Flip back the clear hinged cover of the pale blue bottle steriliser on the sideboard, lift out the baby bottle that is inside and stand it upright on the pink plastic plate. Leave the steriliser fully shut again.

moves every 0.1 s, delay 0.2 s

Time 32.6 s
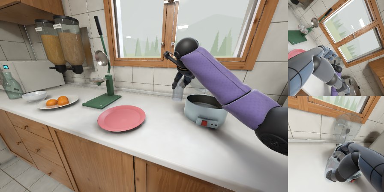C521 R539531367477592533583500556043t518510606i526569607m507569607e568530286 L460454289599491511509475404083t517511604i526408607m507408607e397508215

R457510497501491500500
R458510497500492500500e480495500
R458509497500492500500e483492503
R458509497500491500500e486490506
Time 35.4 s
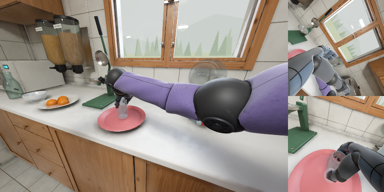C521 R472554363465591520550500587043t517510606i526569607m507569607e537516287 L460454289599491511509474404083t517511604i526408607m507408607e397508215

R501503499
hold
Rt497519497
hold
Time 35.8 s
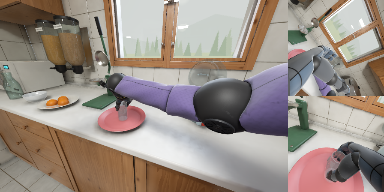C521 R472557364465591520550500587043t517510606i526569607m507569607e536516287 L460454289599491511509475404083t517511604i526408607m507408607e397508215

R502502498t498514498i500489498m500494499
Rt500505500i500496500m500498500
Rt500499500i500501500m500501500
Rt500497500i500503500m500503500
Rt500495500i500505500m500505500
R501500499t499485500i500514500m500516500
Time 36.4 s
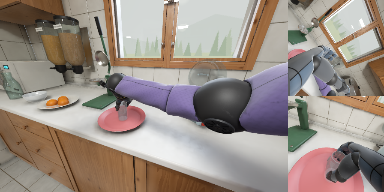C521 R472557363465591520550500587046t518508606i526571607m507571607e536516287 L460454289599491511509474404083t517511604i526408607m507408607e397508215

Rt499487500m500514500
Rt500492499m500509499
R502495498t500499499
R504484497
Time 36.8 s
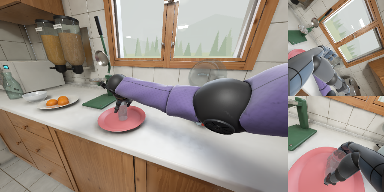C521 R472558363465592520550500587073t517495606i526584607m507584607e536516287 L460454289599491511509475404083t517511604i526408607m507408607e397508215

R508472495
R516463495502501500500
R526460495505502499500
R538467497509504499500
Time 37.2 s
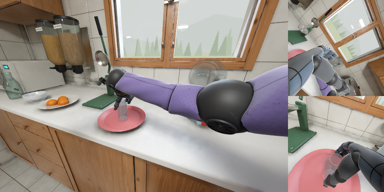C521 R474550362465591521550500587074t517495605i526585606m507585606e541518288 L460454289599491511509475404083t517511604i526408607m507408607e397508215

R546478499512505498500e540515504
R550484501514506498500e543514502
R551485501514506498500e542512499
R552485500514506497500e542510497
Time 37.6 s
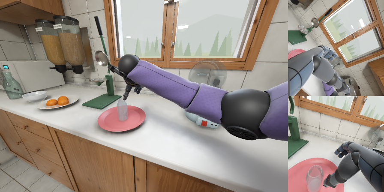C521 R491537362468588536555486582074t517495605i526585606m507585606e558524290 L460454289599491511509475404083t517511604i526408607m507408607e397508215

R551486500514506497500e540507496
R550486501514507498500e540504495
R550485501515507498500e540502494
R550485501515506498500e539500493
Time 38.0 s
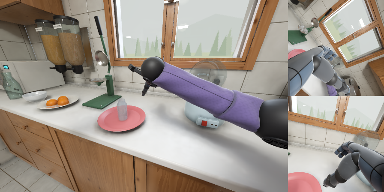C521 R513531364476579556561467572074t517495605i526585606m507585606e577527288 L460454289599491511509475404083t517511604i526408607m507408607e397508215

R551486501514506498500e539498491
R551486502514506498500e537496491
R551487504514506497500e535494490
R550489508513506498500e532492491
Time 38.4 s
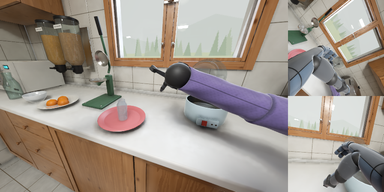C521 R535525365484565574566452557074t517495605i526585606m507585606e594527284 L460454289599491511509475404083t517511604i526408607m507408607e397508215

R549491510513506498500e529491491
R550492511514506498500e527490491
R550492512513506498500e524490492
R551491512513506498500e521490493
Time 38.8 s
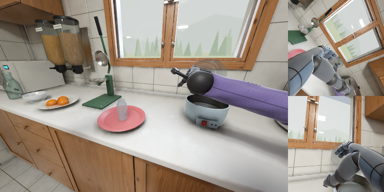C521 R557521370493549587569439540074t517495605i526585606m507585606e608523280 L460454289599491511509474404083t517511604i526408607m507408607e397508215

R550492512513506498500e517490494
R549492512513506498500e513491495
R549492512513506498500e510493496
R549492512513506498500e507494499
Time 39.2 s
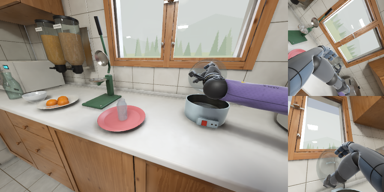C521 R579517376502531595570431521074t517495605i526585606m507585606e617518277 L460454289599491511509475404083t517511604i526408607m507408607e396508215

R549492512513506498500e503495501
R548492512513506498500e499497503
R546492511512505498500
R538493509510504498500
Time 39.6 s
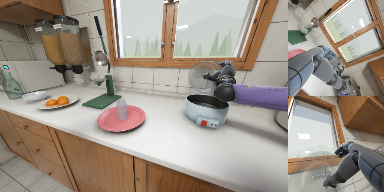C521 R601514382511512599569427501074t517495605i526585606m507585606e619515277 L460454289599491511509474404083t517511604i526408607m507408607e396508215

R527494506507503499500
R513496502504502500500
R503498499
R500498498
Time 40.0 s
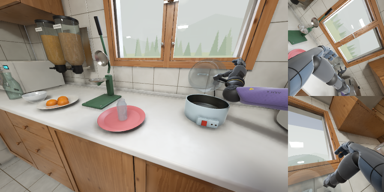C521 R616511387516499599567426488074t517495605i526585606m507585606e617515279 L460454289599491511509474404083t517511604i526408607m507408607e396508215

hold
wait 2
R498498498
hold
R498498498
